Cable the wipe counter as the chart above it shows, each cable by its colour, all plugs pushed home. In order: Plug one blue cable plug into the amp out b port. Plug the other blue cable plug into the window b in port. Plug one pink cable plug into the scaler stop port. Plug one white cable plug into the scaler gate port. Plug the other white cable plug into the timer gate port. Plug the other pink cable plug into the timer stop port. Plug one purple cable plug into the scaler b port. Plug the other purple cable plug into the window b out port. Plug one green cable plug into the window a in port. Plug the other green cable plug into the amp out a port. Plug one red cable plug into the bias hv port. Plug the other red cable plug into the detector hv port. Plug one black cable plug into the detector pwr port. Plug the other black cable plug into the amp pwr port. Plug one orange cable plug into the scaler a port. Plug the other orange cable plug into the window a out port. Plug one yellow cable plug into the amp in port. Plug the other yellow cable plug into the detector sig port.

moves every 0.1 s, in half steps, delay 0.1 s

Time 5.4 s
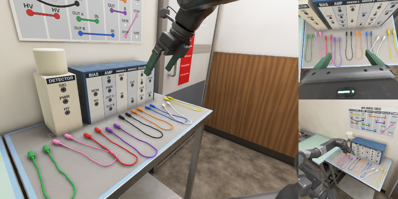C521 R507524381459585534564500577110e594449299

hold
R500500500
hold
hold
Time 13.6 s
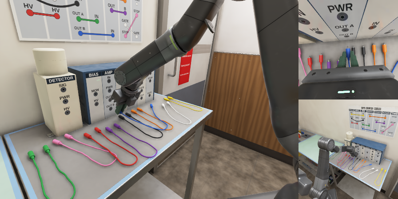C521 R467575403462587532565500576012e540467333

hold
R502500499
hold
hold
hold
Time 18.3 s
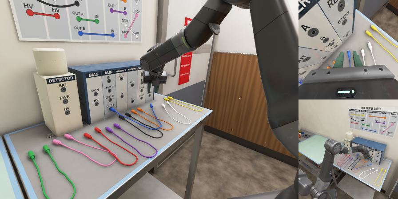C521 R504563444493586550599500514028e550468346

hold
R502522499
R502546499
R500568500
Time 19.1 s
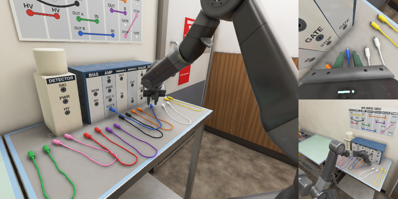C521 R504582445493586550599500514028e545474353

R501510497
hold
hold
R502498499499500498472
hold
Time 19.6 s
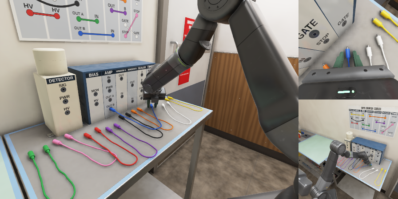C521 R504584445493586550599500514028e544475354

hold
hold
hold
hold
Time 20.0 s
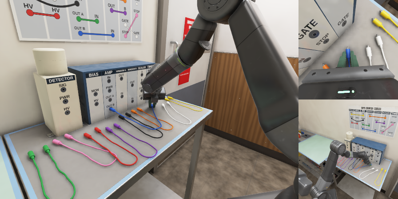C521 R505584445494587549599500514012e544475354

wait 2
R498476496501496502500
R494454492501492502500
R488452484500482500500
R480466477500470500500
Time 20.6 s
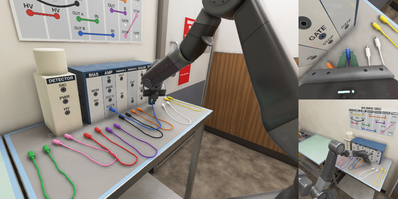C521 R503578444490586549598500518012e545473352

R478480473500466500500
R477490471500466500500
R475498472500466500500
R476500474500466500500
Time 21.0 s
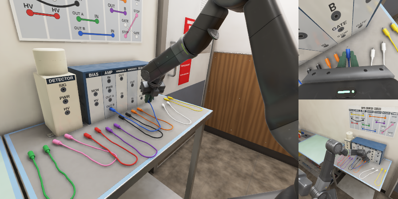C521 R498575438479586545590500543012e548469348

R476500474500464500500
R477502471500464500500
R478502473500466500500
R480502477500470500500
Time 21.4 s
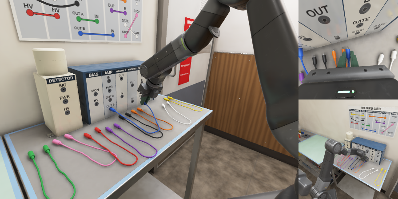C521 R493576432467586538576500565012e548468346

R485502483500480500500
R493502490497488499500
R499500494
R501498497500498500500
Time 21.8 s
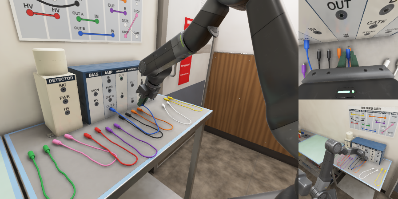C521 R490576430463587533566500575012e548468346

hold
R501498497
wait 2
R489498510
R476498519
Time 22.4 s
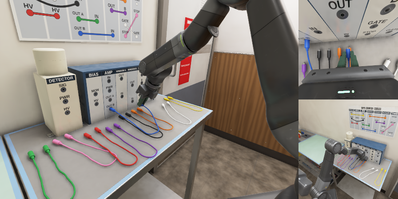C521 R490576429463587533566500575012e548468346

R474500520500498500500
R479498517
R483496515501500502500
R486498512
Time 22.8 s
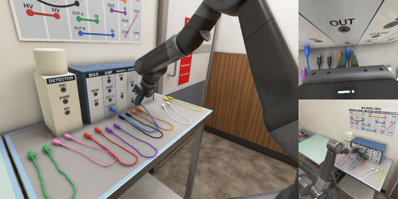C521 R484576434462587532565500576012e545471349

R486500512503500501500
R484498512504500503500
R482498513
R483498515
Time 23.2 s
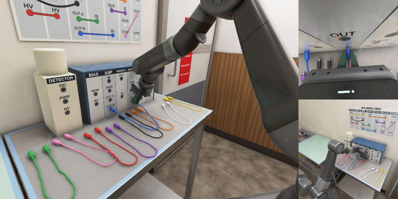C521 R482576436462587533565500576012e543473351

R487496511504500504500
R489498510504500504500
R496498502504500503500
R504498496503500501500
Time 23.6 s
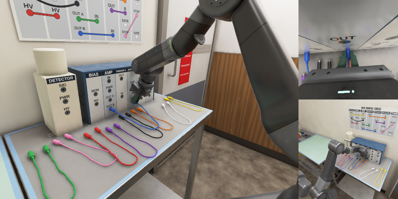C521 R481576436462587532565500576012e543474352

R506498495
R506496495500500500500
hold
hold
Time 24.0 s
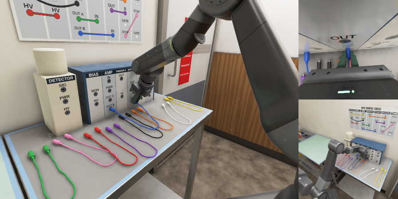C521 R481576436462586533565500576012e543473351

R504496496500500500515
hold
hold
hold
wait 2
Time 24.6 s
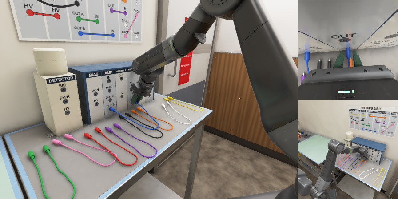C521 R482576436462586533565500576027e544473351

R503496496
R508478485
R508458471
R486448449500496500500
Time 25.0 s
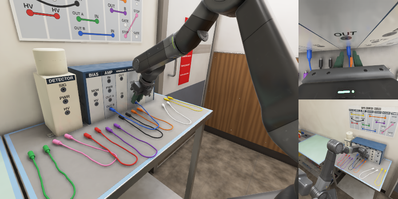C521 R483573434462586533565500576027e545472349

R456452430500494500500
R438462419500494500500
R434474417500494500500
R433482415500492500500
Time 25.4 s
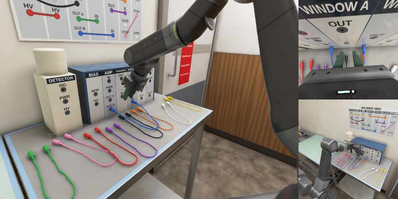C521 R472564419461586532562500578027e546466339

R431488416500492500500
R431492416500492500500
R431496416498492501500
R431500416498492501500
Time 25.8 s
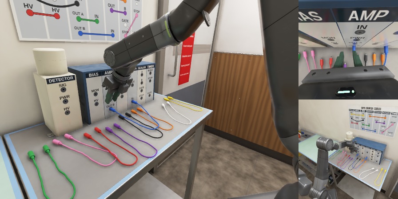C521 R457562400460587529558499582027e542465330

R431500416500492500500
R432502413500492500500
R433504415501492502500
R436502420501492502500
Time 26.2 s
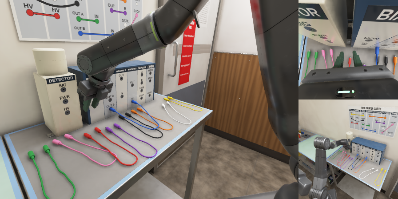C521 R441562382458587527553499585027e535467323

R441502426498494501500
R461502448498496501500
R482500473
R495498489
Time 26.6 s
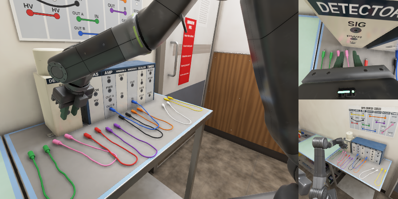C521 R430563368457587525549500587027e529470318

R496498493
hold
hold
hold
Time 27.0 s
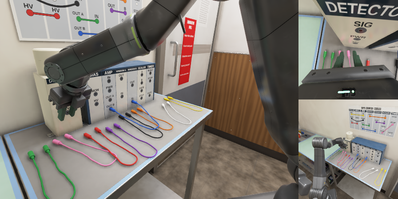C521 R429563367457587525549500587027e528470317

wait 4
R502520499500496500500
R501544497500494500500
R501566497
R501574497501496502500
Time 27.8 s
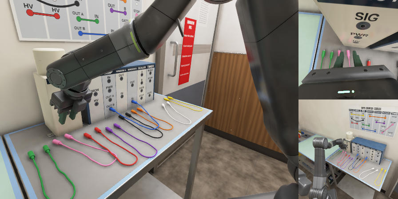C521 R429568367456587524547500588027e526472318

R501566497
R504550498
R504528498500500500500
R502510499
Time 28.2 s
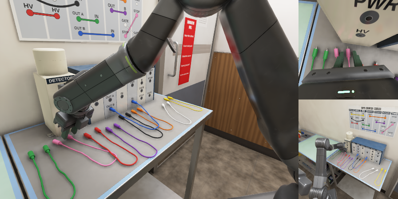C521 R429583367455586523546500589027e520477320

hold
hold
R504498498500500500472
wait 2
R502498499
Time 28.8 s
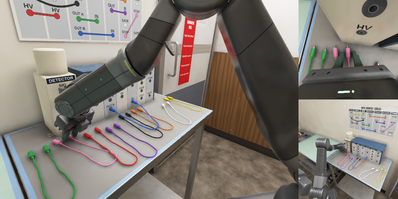C521 R429584367455587523546500589027e520477320

hold
hold
hold
hold
R504472496
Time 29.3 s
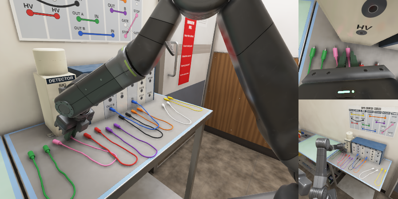C521 R429584367455587523546500589012e520477320

R510446493500502500500
R526424480500508500500
R540414469500514500500
R549408464502518499500
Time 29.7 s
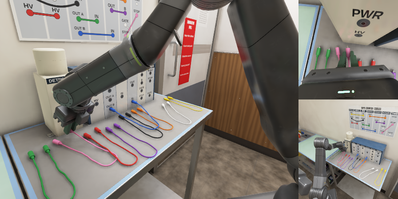C521 R431575365456587524548500588012e526472318

R554412464500518500500
R558416464500516500500
R564418466500514500500
R569422468500512500500
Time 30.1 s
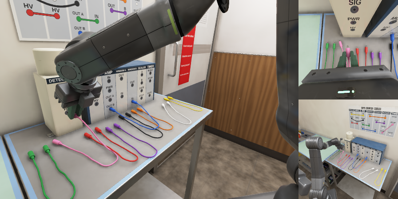C521 R443555357459586530559500581012e542461310

R575426472500510500500
R581432473499506498500
R585436478
R589438481500502500500
